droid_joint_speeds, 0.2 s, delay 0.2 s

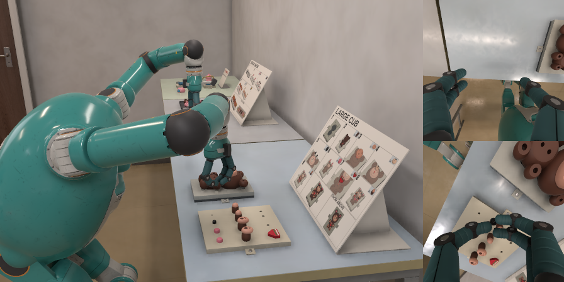R joints 129 64 -83 117 106 -85 37, 440 -106 90, 1 0 -100, 73 69 1, 2, tips 0 -11 129, 12 11 131, -12 6 129. L joints 132 100 -72 124 -61 102 -28, 385 292 195, 1 0 -100, 9 -100 0, 94, tips 0 56 146, 12 -55 147, -12 -55 147. Torso joints 347. Base. Camera 371 -1196 596, 4 95 -32, 100 -5 -2

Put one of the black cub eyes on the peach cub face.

[0.12, -0.67, -0.01, -0.81, 0.05, -0.10, -0.02, 1.00, 0.000, 0.000, 0.000, 0.000, 0.000, 0.000, 0.000, 0.000, 0.000, 0.00, 0.00, 0.00, 0.00, 0.00, 0.00, 0.00, 0.25, 0.000, 0.000, 0.000, 0.000, 0.000, 0.000, 0.000, 0.000, 0.000, -0.001, 0.000, 0.000, 0.00]
